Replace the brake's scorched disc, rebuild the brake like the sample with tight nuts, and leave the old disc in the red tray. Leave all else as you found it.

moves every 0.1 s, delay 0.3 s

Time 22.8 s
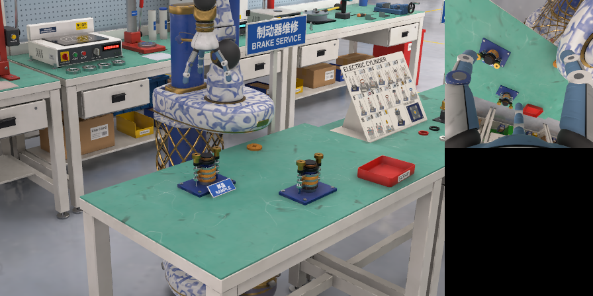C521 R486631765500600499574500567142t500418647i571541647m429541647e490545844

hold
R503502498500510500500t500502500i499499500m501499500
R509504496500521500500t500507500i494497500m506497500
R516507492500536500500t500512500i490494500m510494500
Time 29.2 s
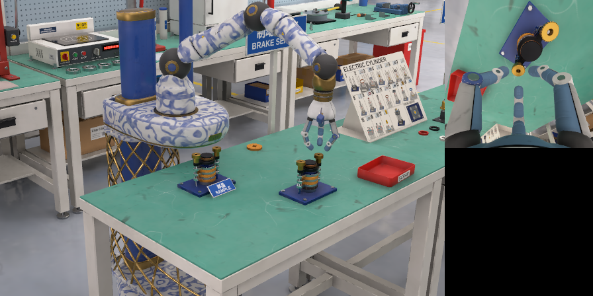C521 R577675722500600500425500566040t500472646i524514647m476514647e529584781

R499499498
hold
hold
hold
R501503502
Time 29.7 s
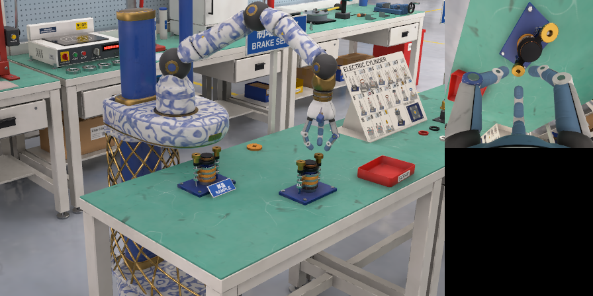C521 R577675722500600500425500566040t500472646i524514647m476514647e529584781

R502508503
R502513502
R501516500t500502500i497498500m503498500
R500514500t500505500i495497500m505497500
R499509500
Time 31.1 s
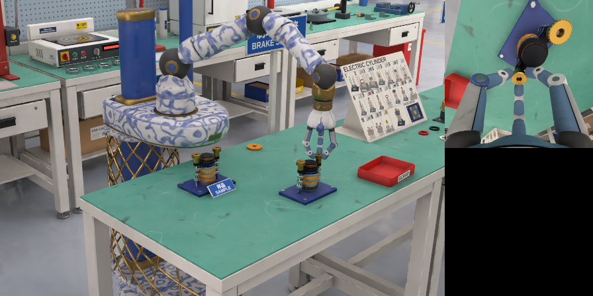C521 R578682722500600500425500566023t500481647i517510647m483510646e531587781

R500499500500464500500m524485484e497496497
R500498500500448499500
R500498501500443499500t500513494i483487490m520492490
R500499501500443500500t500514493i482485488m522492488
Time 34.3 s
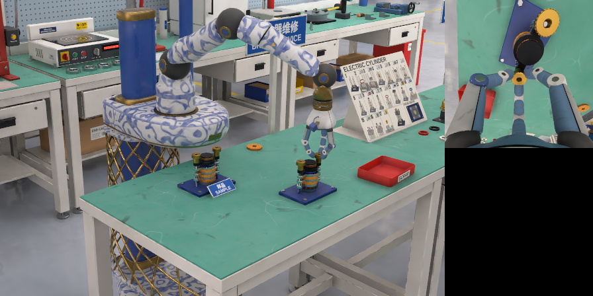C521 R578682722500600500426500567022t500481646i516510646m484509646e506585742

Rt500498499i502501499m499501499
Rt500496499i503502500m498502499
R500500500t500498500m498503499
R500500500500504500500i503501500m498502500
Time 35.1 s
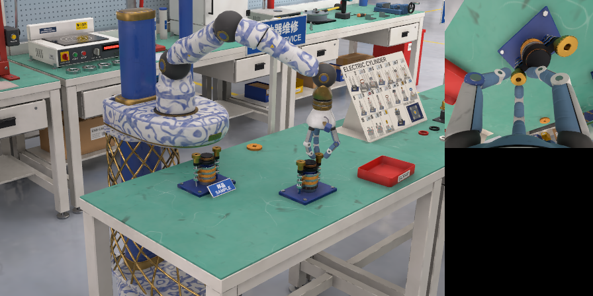C521 R577682722500600500413500550033t500476646i521512646m479513646e506585742

R500500500500557500500
R500500500499558500500
R500499500499558500500
R500499501500557500500
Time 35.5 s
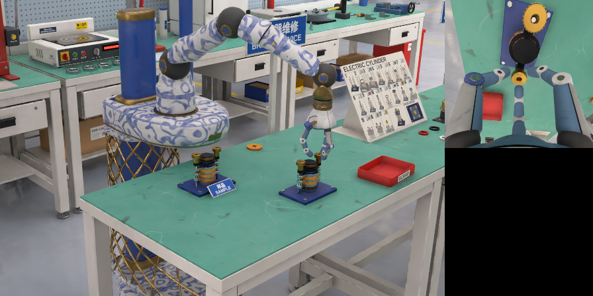C521 R578682722500600500478500598036t500475646i523513646m478513647e509583747

R500500500500556500500
R499500500500557500500e510497516
R499500500500558500500
R500499501500557500500
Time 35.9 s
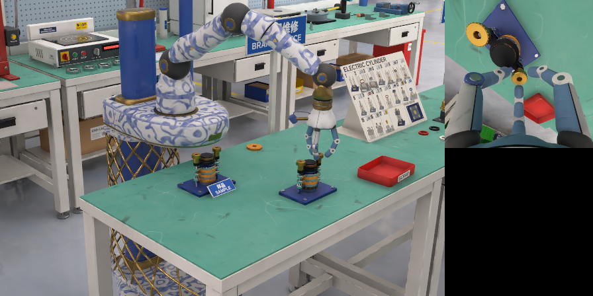C521 R578682722500600500561500579036t500475646i523513646m478513647e512580752

R500499500500557500500
R500500500500557501500
R500500501500557501500
R500500501499557500500
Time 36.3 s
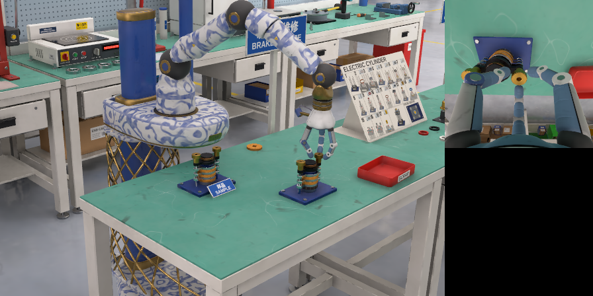C521 R578682722500600500600500503036t500475646i523513646m478513647e516579759

R499499500499558500500
R500499500500557500500
R500500500500557500500
R500500500499557500500
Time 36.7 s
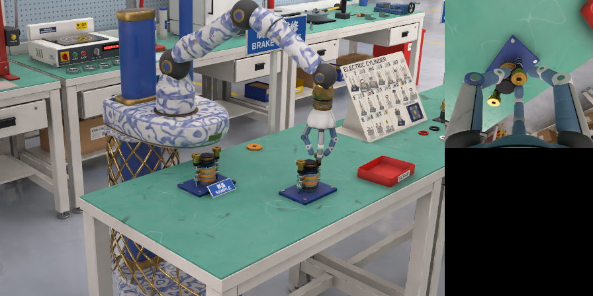C521 R578682723500600500566500425036t500475646i523513646m478513647e520580765

R500500500499558500500
R500500501500557500500
R500500500500557500500
R501500500500557500500
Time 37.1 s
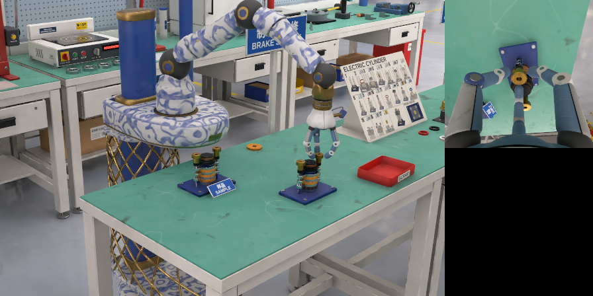C521 R578682722500600500484500401036t500475646i523513646m478513647e523581770

R500500500500558501500
R500500500500557501500t500502500i499499500m502498500
R500499500499557500500t500505500i497498500m504497500
R500500500499557500500m504497500
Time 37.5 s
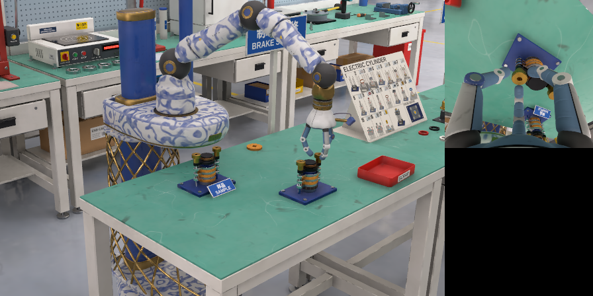C521 R578682723500600500414500450036t500475646i523513646m478513647e527583775

R500500499500558500500t500505500i497498501m505498500
R500500499500553500500t500505500i497498500m505498500
R500500500500532501500t500505500i496498500m505498500
R500500500500511501500t500501500i499500500m501498500
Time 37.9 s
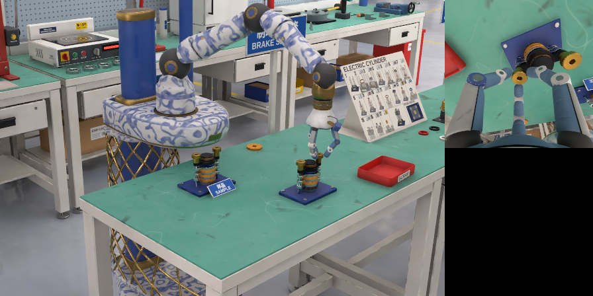C521 R578682723500600500406500534028t500479646i520511646m481510647e530586780

R499500500500502500500t500508496i489495495m510493494
R499500500t500516492i479489488m520487487
Rt500522488i473485483m526483481
R500499500500496500500t500520489i475487485m524485484
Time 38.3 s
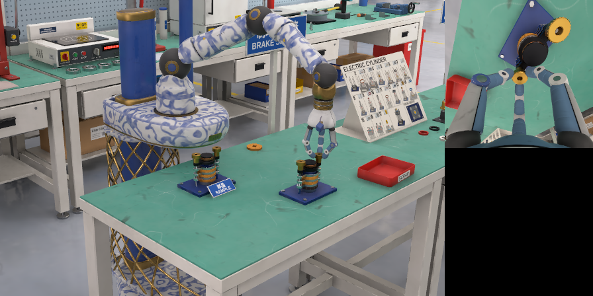C521 R578682722500600500427500569025t500481647i519510647m483511648e531587781

R500499500500475500500t500518490i477488486m522486485
R500499500500454500500t500517491i479488487m521487486
R500499500500444500500t500516492i481488489m521488487
R500499501500442500500t500515492i482487489m521489487e494493492
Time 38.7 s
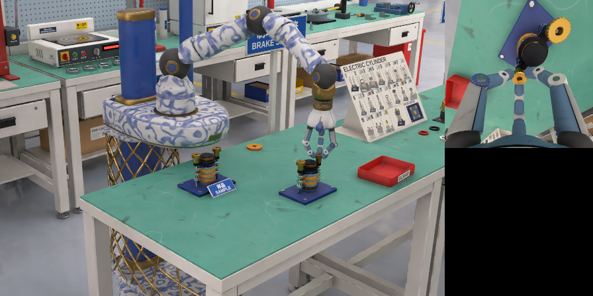C521 R578682722500600500422500563021t500483646i517510646m484509646e531587780

R499499501500442499500i483487490m521490488
R499499500501443499500t500515493
R500499500501443500500i483488490
R500499500500443500500
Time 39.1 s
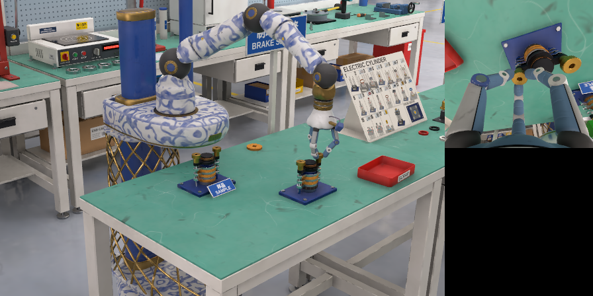C521 R578682722500600500401500484021t500483646i517510646m484509646e528583776

R500499500500443500500
R500499500501442500500t500514493m519490489
R500499500501443500500
R500499500500443499500
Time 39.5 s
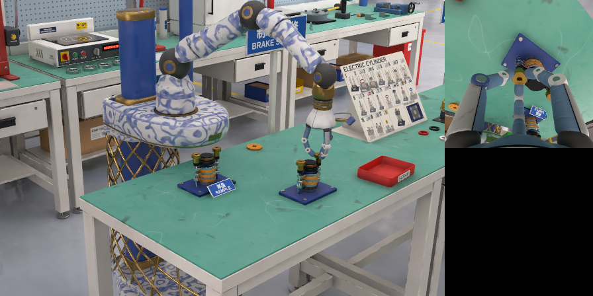C521 R578682723500600500449500414021t500482646i517510646m484509646e524581771

R500499500500443499500
R500499500501443500500i484488491m520490489
R500499500501444500500
R500499500501442500500
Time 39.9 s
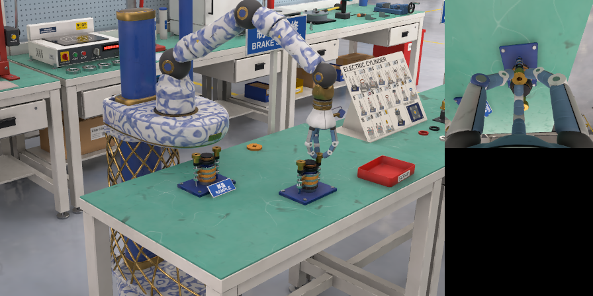C521 R578682723500600499534499406021t500482646i517510646m484509646e520579765

R500499500500443500500
R500499500500443500500
R500499500501443500500
R500499500501442500500
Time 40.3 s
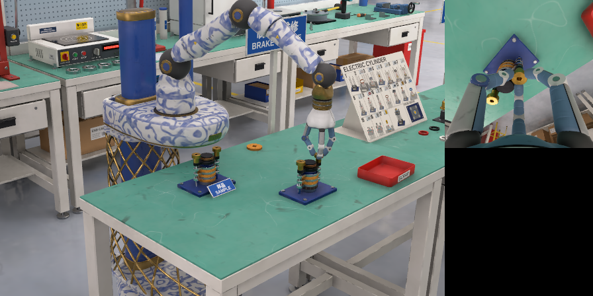C521 R578682722500600500594500466022t500482646i517510646m484509646e516579759

R500499500500443500500
R500500500500443500500
R500500500500443500500
R500499500500442500500
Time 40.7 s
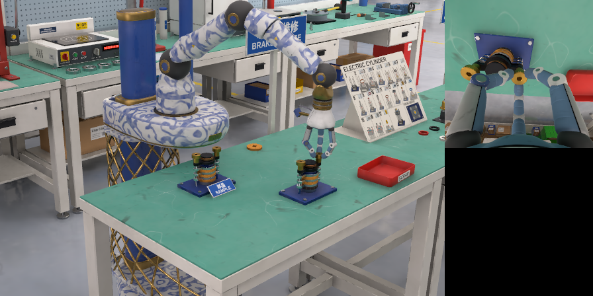C521 R578682722500600500586500551022t500482646i517510646m484509646e513580754

R500499500501443500500
R500499500501443500500
R500499501500443500500
R500499501500443500500t500511495i488491493m515493493
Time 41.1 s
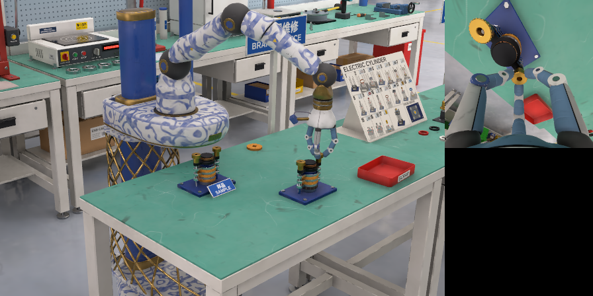C521 R578682722500600500515500599022t500482646i517509646m484509646e510582748

R500499500500442500500t500504498i495497498m505497498
R500500500500451500500t500499500i500501500m499500500
R500500500500491500500i501500500m499500500
R500500500500535500500t500498500i502500500m499501500
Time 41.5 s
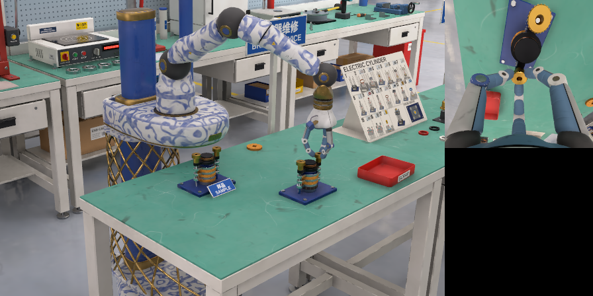C521 R578682722500600500434500575022t500482646i518510646m484510647e507585743

R500501500500554500500t500498500i502500500m499501500
R499501500500558500500t500495500i504503500m496502500
R499500499499558500500t500495500
R500499500499556500500i502502500
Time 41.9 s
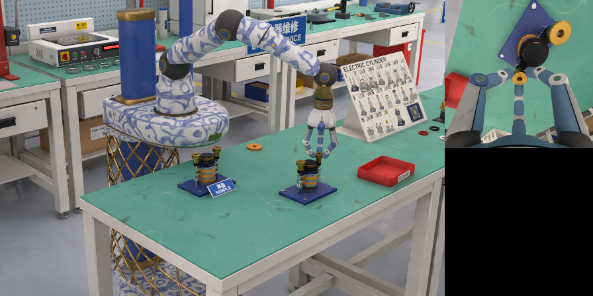C521 R578682722500600500439500579027t500479647i520510647m482511647e508584744

R500499500500557500500
R499500500500557500500
R499500500499557500500e509495516
R500500500500557500500
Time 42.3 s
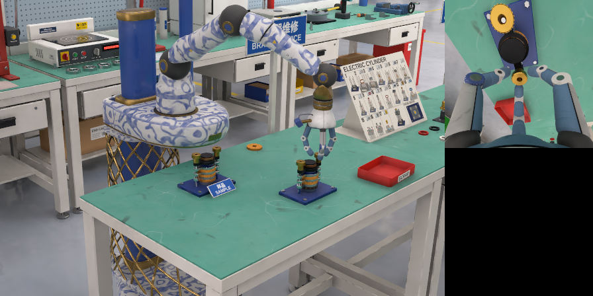C521 R578682722500600500523500597035t500474647i523513647m478513647e511581750

R500499500500557500500
R499499500500557500500
R499500501500557500500
R500500501499557501500
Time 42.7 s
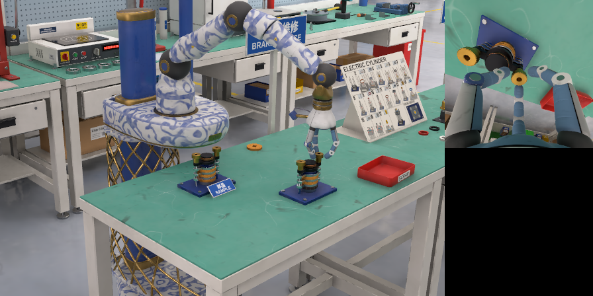C521 R578682722500600500589500545036t500474647i523513647m478513647e514580756

R500500500499557501500
R500500500500557500500
R500499500500556499500
R500499500499557500500
